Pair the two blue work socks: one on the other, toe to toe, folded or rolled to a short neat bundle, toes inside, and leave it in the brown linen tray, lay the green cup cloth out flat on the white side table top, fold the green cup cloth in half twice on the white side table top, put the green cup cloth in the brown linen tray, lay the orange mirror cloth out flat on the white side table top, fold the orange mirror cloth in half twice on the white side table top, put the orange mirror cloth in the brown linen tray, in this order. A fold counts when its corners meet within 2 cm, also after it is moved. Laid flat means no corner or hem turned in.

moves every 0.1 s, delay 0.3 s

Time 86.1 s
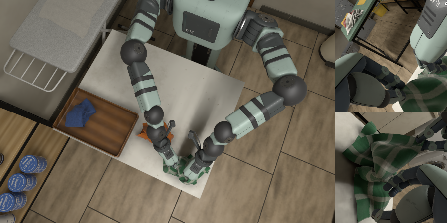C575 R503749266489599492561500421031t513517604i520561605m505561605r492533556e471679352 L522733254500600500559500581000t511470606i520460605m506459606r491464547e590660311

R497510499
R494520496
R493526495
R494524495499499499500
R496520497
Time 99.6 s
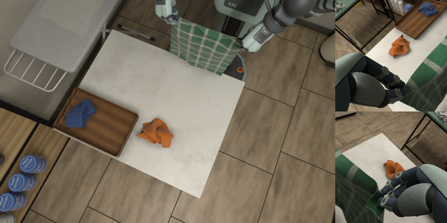C575 R507662374538591516480525405000t514536604i520551604m505542608r492536547e485631452 L559662351486591540557475578000t511470606i520460605m506459606r491464547e641628367

hold
R505497504
hold
R500500500
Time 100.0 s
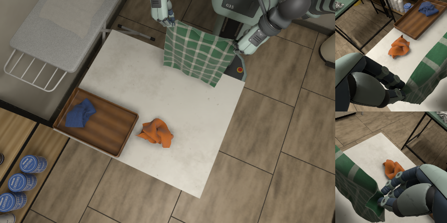C575 R505662373539591516480526405000t514536604i520551604m505542608r492536547e484632452 L557663350486591540557474578000t511470606i520460605m506459606r491464547e641628367

hold
hold
hold
R502497502 L502497502
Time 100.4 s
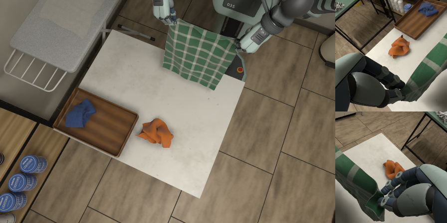C575 R506662374539591516480526406000t514536604i520551604m505542608r492536547e484632452 L557663350486591540557474578000t511470606i520460605m506459606r491464547e641628367

R502491501e500492499 L502491501e499492500
R501483501e500483499 L501483501e499483499
R501476501e500477499 L501477501e499478499
R501475501e501477498 L501476501e499478500
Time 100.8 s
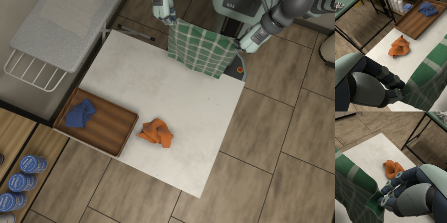C575 R506661374539591516480526406000t514536604i520551604m505542608r492536547e484630452 L557661350486591540557474578000t511470606i520460605m506459606r491464547e640627367

R501477501e500478498 L501477501e499478500
R501484501e498483499 L501484501e500483498
hold
hold
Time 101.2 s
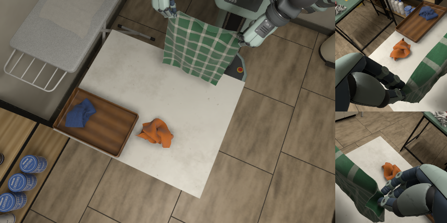C575 R506651374539591516480526405000t514536604i520551604m505542608r492536547e485621452 L557651350486591540557474578000t511470606i520460605m506459606r491464547e640617367

hold
hold
hold
hold
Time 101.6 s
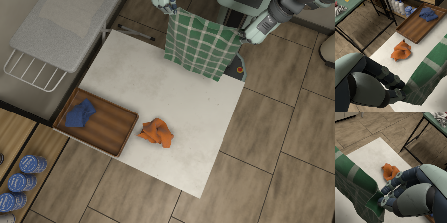C575 R506650374539591516480526405000t514536604i520551604m505542608r492536547e484619452 L557650350486591540557474578000t511470606i520460605m506459606r491464547e641615367

L502499501
hold
hold
L501499501
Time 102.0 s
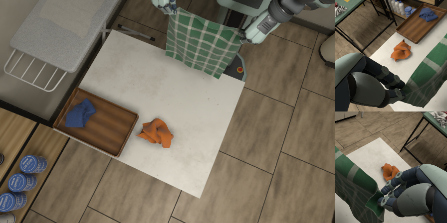C575 R506649374539591516480526405000t514536604i520551604m505542608r492536547e484619452 L557650350486591540557474578000t511470606i520460605m506459606r491464547e641615367

hold
hold
hold
hold
